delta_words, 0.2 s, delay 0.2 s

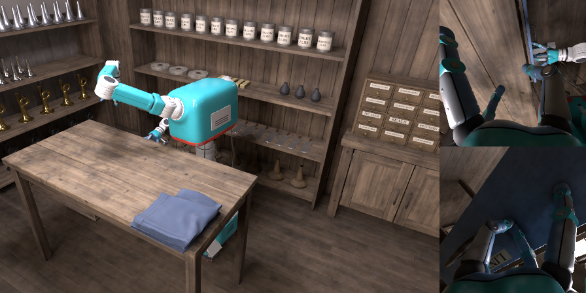R -442 1070 1820, -46 39 -80, -19 -92 -33, 0, tips 0 -7 123, 82 0 119, 0 -1 119, -81 0 119. L -580 755 1790, 1 100 0, 0 0 100, 45, tips 0 29 123, 96 0 108, 0 -30 123, -96 0 108. Base. Camera 1774, 2 50 86, 100 -3 0

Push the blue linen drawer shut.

R left 7 up 2 near 13 tipaway 0t500528479i495500502m500473474r504500502 L near 1t500501500i500500500m500500500r500500500 B500500500
